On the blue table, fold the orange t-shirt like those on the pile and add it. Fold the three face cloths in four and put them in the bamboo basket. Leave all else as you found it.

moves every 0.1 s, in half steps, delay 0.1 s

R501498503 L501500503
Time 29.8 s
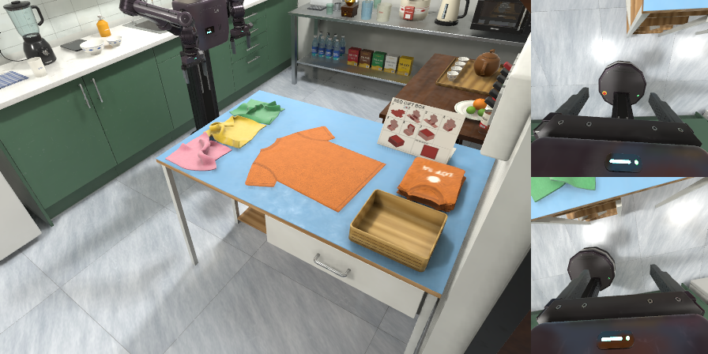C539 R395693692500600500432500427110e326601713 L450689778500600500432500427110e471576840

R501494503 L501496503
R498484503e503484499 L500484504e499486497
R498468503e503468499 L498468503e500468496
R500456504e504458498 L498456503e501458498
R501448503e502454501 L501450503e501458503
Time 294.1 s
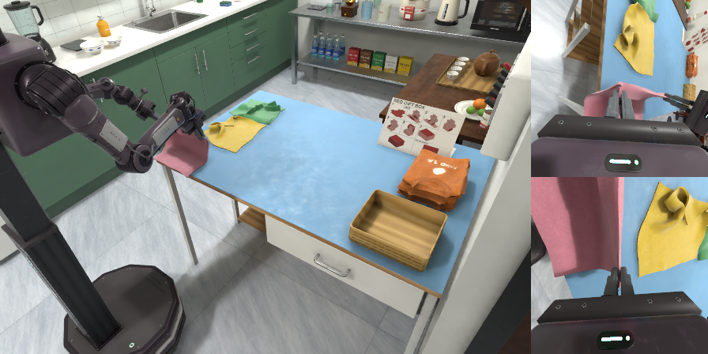C539 R416708570516596522556472578004e384660471 L370706602572569498561435456003e262653556

R486512470488500509500 L480510464490508501500
R486520470489500507500 L479520466491508499500
R484526469489500507500 L477526465492508502500
R483526471488500509500 L477526465492506502500
R485526472488500509500 L477524465492506502500
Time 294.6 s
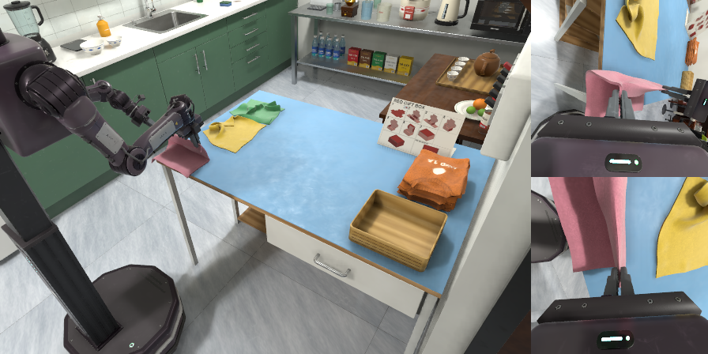C539 R412714562508599512558486580004e379661471 L364712593571569487559432457003e258653554

R485524472488500509500 L479524466491506499500
R486522470488500509500 L479524466491508499500
R485522472488500509500 L479524466492508502500
R485522474488500509500 L479524466492506502500
R485522474488500509500 L481524467493506500500
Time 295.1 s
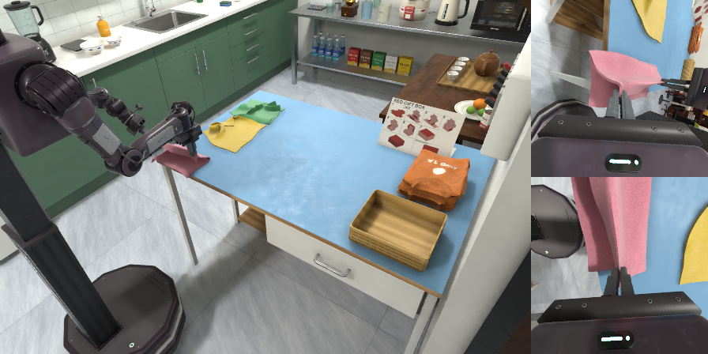C539 R407720555500600500558500581004e376662472 L358719585569568477557428459003e256654552

R487522475488500509500 L479526469493508500500
R487524475486500510500 L479528469491508499500
R490524478486500510500 L482530472491506499500
R493524484489500507500 L487528480491506499500
R496522491492500505500 L491522488494506499500
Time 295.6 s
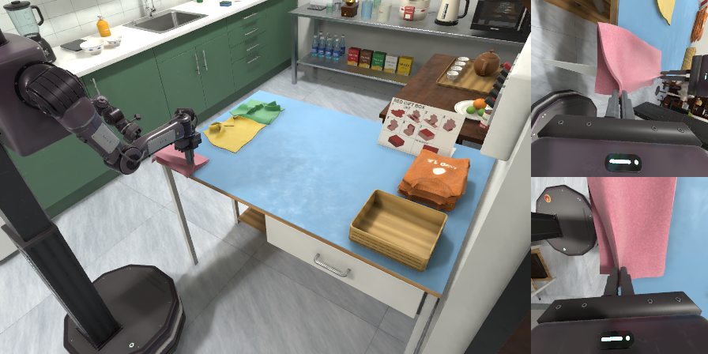C539 R404727550492599489558514580004e375661475 L353727577568565467553425461003e257654552

R499520494495500504500 L495516492496504500500
R500514496 L497512493
R500506496
hold
hold
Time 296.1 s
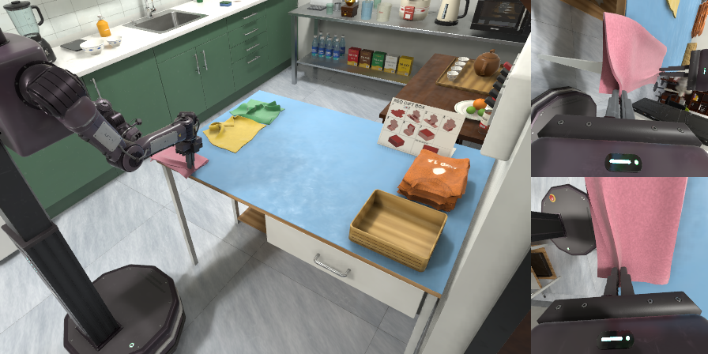C539 R404731549490599487557517580004e377660476 L353730577568564464552424462003e259654553

hold
hold
R502502497
R502506497
R501506498 L499500497
R502504497 L499502497
